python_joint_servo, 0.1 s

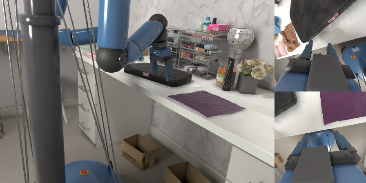R joints -27 -12 127 -5 -104 25, 361 -97 852, 21 0 -98, 0 -100 0, 94. L joints -23 -25 125 -30 -80 -14, 371 209 831, 49 32 -81, -45 -70 -56, 50. Torso joints 672. Base. Camera -298 -920 1126, 52 79 -32, 85 -53 6
right.servo_j([-0.467, -0.216, 2.211, -0.095, -1.808, 0.440])
right.gripper.move(0.094)
left.servo_j([-0.409, -0.443, 2.190, -0.524, -1.391, -0.238])
left.gripper.move(0.050)
torso.move(0.672)
base.move(0.000, 0.000, 0.000)

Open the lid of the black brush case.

right.servo_j([-0.419, -0.237, 2.224, -0.102, -1.756, 0.393])
left.servo_j([-0.518, -0.461, 2.161, -0.630, -1.334, -0.202])
